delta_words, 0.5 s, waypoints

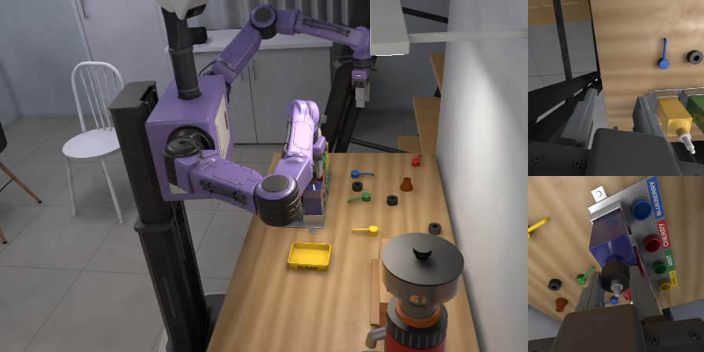R 71 730 1234, 11 97 23, -91 0 42, 33. L 277 673 1587, 0 100 0, -44 0 -90, 46. Base. Camera 905, -5 51 86, 100 10 0

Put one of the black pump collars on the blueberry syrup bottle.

R left 1 down 10 close 10 L right 0 B500500500
